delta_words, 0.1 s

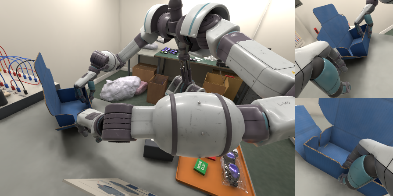R -303 442 651, 15 96 -22, -81 -1 -59, 0, tips 22 48 153, 28 66 154, 5 64 153. L -170 401 366, -18 96 23, 84 27 -47, 30, tips 21 -33 153, 29 -83 155, 6 -83 155. Base. Camera 491, 5 51 86, 100 -9 0

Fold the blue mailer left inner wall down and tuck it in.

R right 0 tipaway 0t503529488i501482492m501490494 L left 13 up 15 away 18 cw 3 tipleft 2 open 1t500500500i500500500m500500500 B500500500
